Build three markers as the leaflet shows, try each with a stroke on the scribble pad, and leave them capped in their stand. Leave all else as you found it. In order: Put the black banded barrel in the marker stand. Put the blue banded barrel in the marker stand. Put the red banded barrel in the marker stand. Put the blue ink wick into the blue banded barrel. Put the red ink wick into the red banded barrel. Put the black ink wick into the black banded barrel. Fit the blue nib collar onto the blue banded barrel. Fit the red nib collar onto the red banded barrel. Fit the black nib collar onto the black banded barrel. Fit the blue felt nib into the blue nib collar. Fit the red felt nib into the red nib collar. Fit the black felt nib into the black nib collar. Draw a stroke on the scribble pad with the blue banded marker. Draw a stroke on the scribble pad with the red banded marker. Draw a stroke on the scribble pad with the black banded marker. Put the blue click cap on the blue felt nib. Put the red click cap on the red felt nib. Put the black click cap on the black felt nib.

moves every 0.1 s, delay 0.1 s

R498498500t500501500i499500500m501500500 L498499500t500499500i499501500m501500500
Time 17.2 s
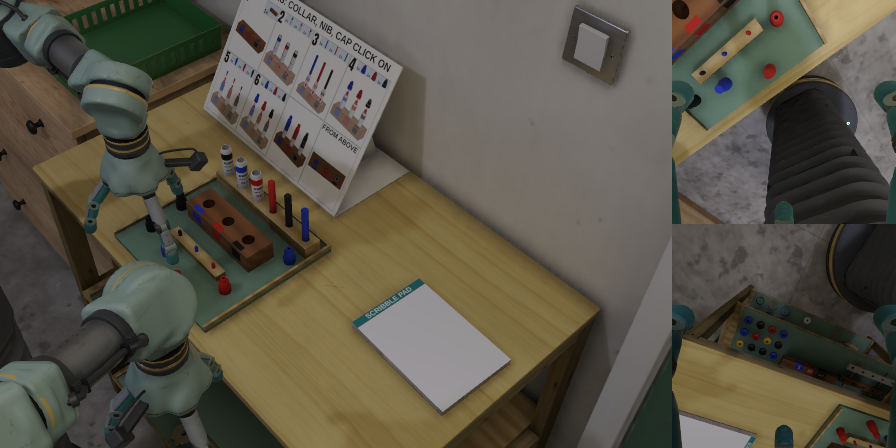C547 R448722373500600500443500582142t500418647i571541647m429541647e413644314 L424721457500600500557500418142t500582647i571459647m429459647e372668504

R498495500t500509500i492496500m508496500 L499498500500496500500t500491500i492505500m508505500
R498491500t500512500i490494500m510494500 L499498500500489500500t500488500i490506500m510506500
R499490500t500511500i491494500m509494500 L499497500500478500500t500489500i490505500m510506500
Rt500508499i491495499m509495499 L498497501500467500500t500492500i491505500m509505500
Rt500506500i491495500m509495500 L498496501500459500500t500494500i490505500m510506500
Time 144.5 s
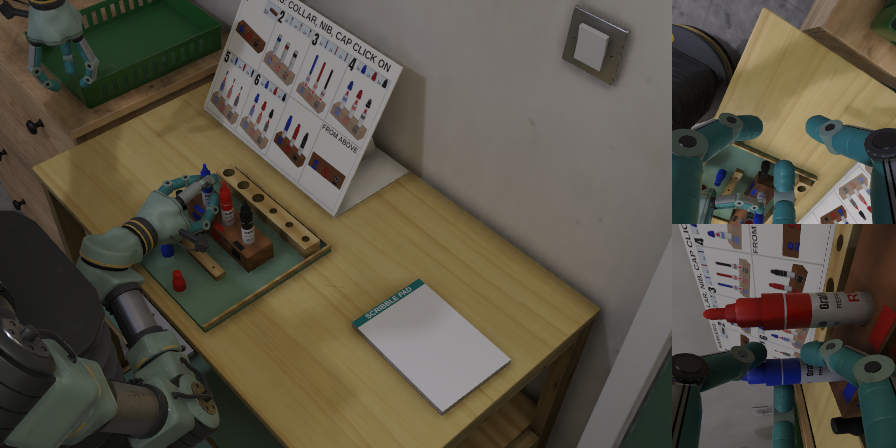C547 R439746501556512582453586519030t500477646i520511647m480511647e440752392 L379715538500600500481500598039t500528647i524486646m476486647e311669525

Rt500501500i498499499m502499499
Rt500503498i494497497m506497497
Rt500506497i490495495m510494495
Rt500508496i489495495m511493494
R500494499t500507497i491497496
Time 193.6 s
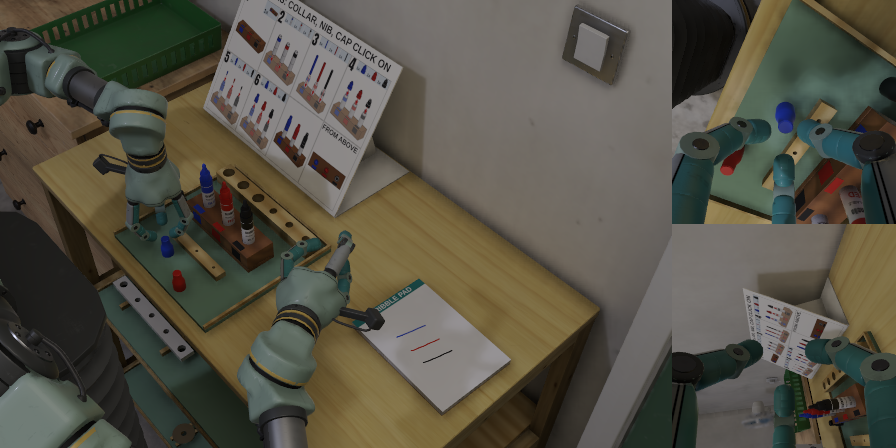C547 R494717439529516595448586502039t500472646i524514646m476514646e480712313 L422751482500600500481500598025t500521647i518490647m482490646e364695521

hold
hold
R498499501 L498499501
R497499501
L498499501
hold
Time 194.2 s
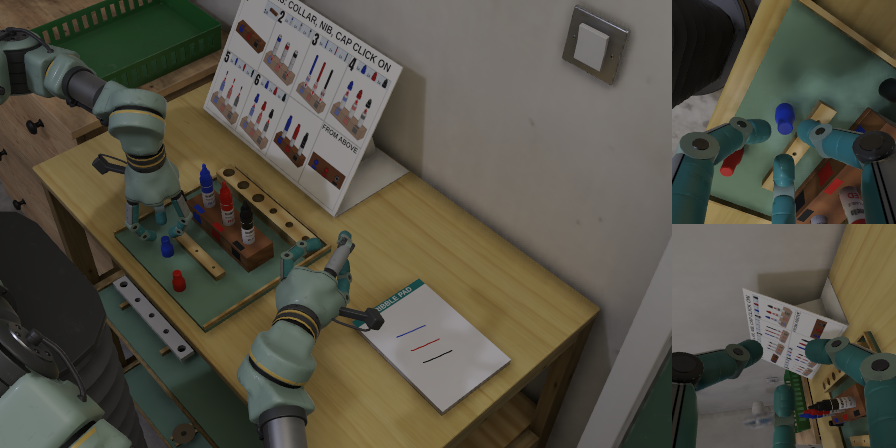C547 R494717439529516595448586502039t500472646i524514646m476514646e480712314 L422751482500600500481500598025t500521647i518490647m482490646e364695522

hold
hold
L499507500
L499515500
L499521500
L500520500
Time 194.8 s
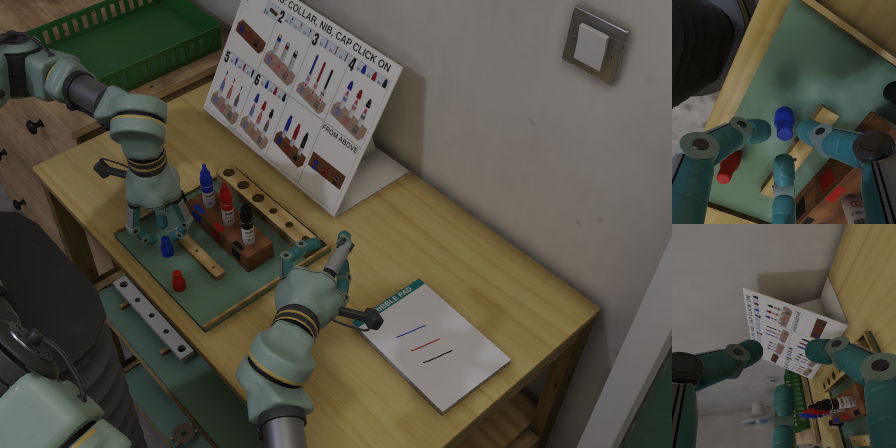C547 R494717439529516595448586502039t500472646i524514646m476514646e480713314 L422754482500600500481500598025t500521647i518490647m482490646e364697521

L499513500
L499505499
hold
Lt500495500i495503500m503502501
hold
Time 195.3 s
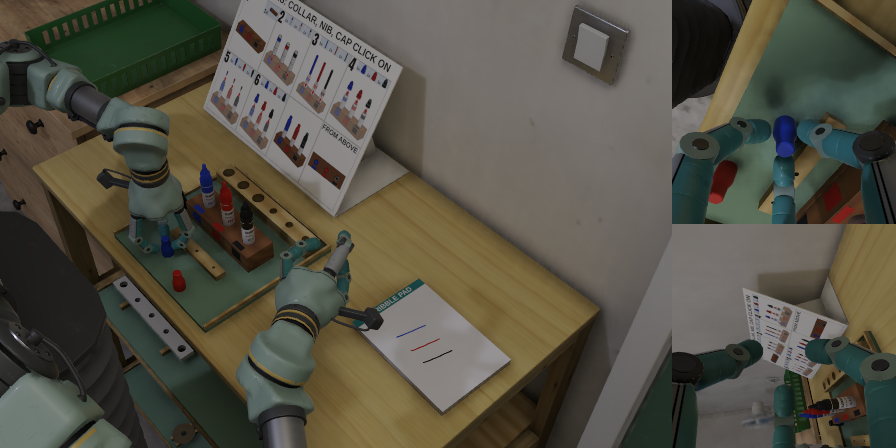C547 R494717439529516595448586502039t500472646i524514646m476514646e480713314 L422759482500600500481500598025t500520647i517490647m482490646e363700520

Lt500494500i494503499m504502500
Lt500494500i494503500m505503500
Lt500495500i495503500m505503500
L499499500t500499500i499501500m503502500
Lt500496497i494504496m506503496
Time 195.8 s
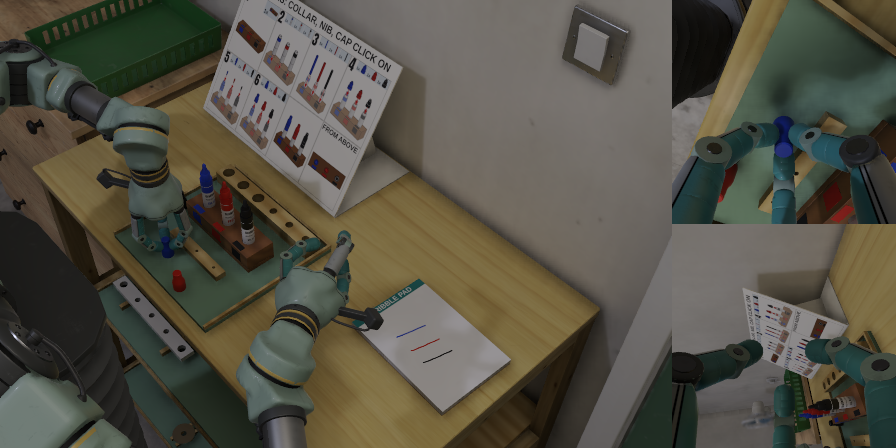C547 R494717439529516595448586502039t500472646i524514646m476514646e480713314 L422758482500600500481500598012t500513648i511493648m487493648e363700520

Lt500491495i489506493m511506493
Lt500488494i485508491m514508491
hold
hold
L499490500t500490495
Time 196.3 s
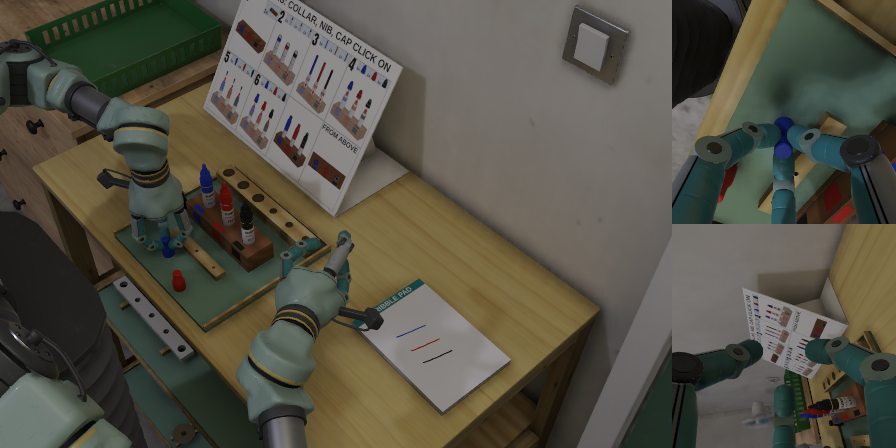C547 R494717439529516595448586502039t500472646i524514646m476514646e480713314 L422759482500600500481500598009t500512646i510494647m488493646e363700520

L499480500
L501465502
L502456505
L508449512
L513448519
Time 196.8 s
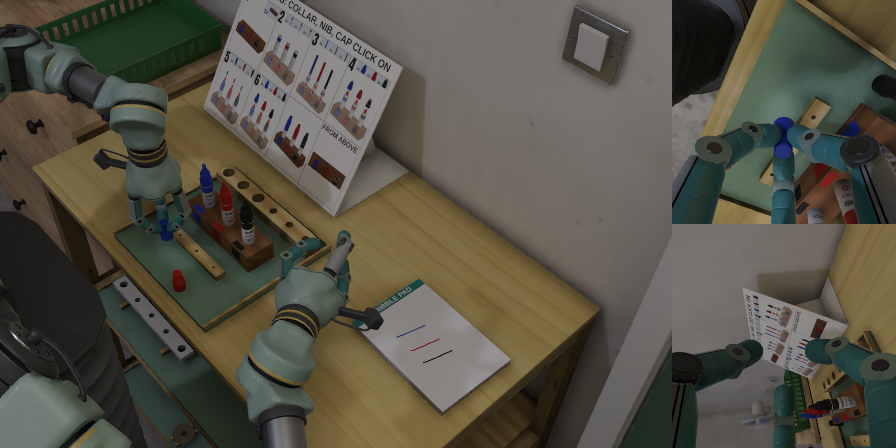C547 R494717439529516595448586502039t500472646i524514646m476514646e480713314 L423747483500600500481500598009t500512646i510494647m488493646e364694522

L520452527
L525457533
L527464536
L526470535
L521480528
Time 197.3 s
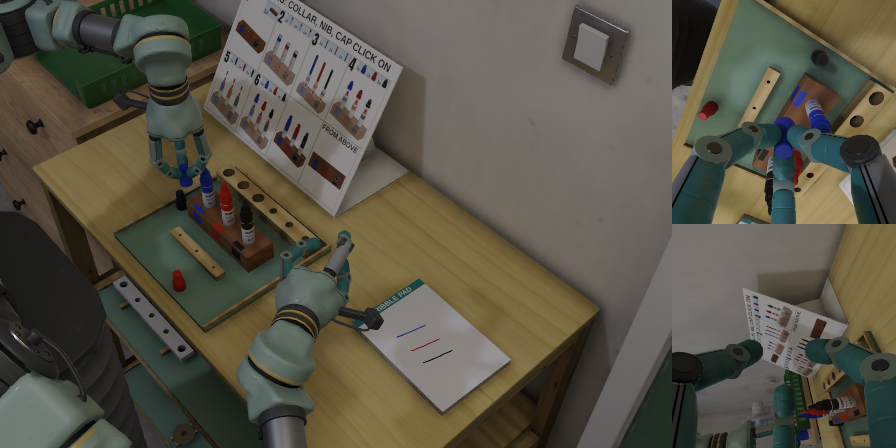C547 R494718439529516595448586502039t500472646i524514646m476514646e480713314 L435726498500600500481500598009t500512646i510495647m488493646e369676523

L514489520
L507495511
Li485506491m512508492
hold
hold
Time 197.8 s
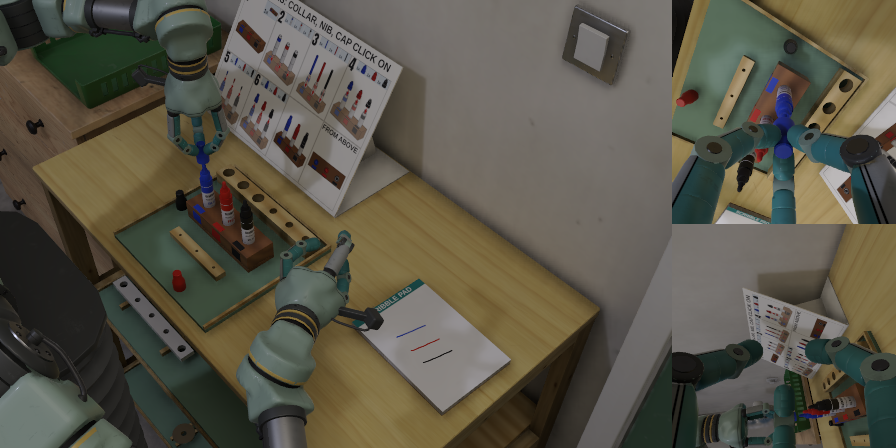C547 R494717439529516595448586502039t500472646i524514646m476514646e480713314 L439723504500600500481500598009t500512646i510494646m488493646e371673522

L498505500
L498510500
L498516500
L499517500
L499517500
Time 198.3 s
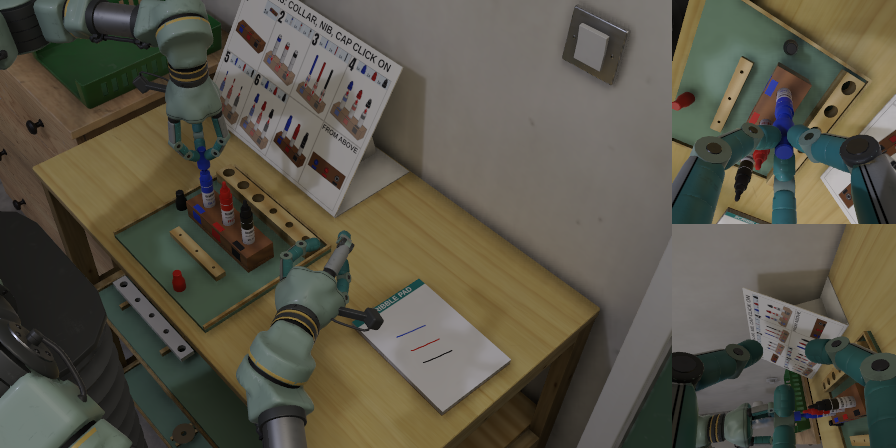C547 R494717439529516595448586502039t500472646i524514646m476514646e480713314 L439727503500600500481500598009t500512646i510494646m487493646e371675522

L499516500
L498514499
L498512500
L498510500
L498510500
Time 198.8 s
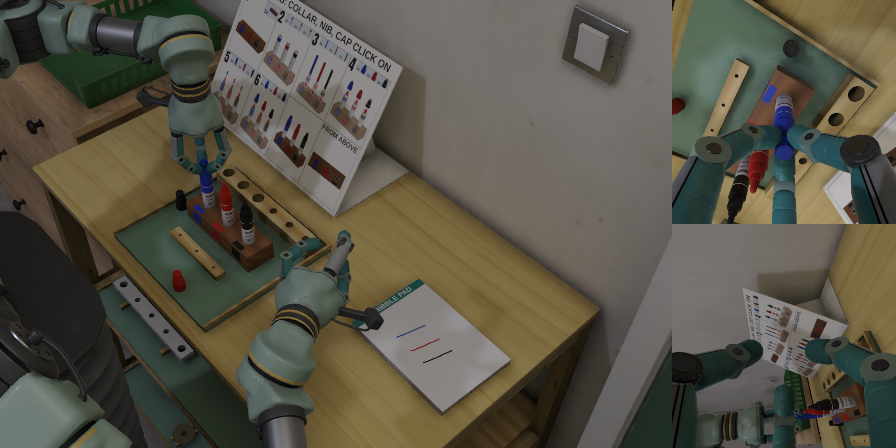C547 R494717439529516595448586502039t500472646i524514646m476514646e480713314 L439734504500600500481500598009t500512646i509494646m487493646e371680522

Li487506493
R499499501
hold
hold
L498504500t500495498i494503497m507504497
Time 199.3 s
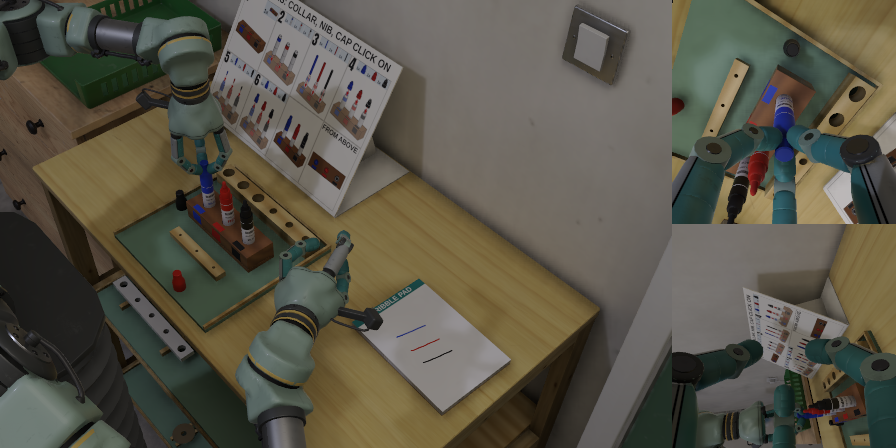C547 R494717439529515595448586502039t500472646i524514646m476514646e480713314 L439734503500600500481500598008t500511646i508494645m487493646e371681522

L498501500t500501500i499500500m501500500
L498499500t500502500i501499500m499499500
L498498500t500503500i502499500m498499500
L498497500t500503500i503498500m497498500
L498495500t500506500i505497500m495497500
L499488500i506497500
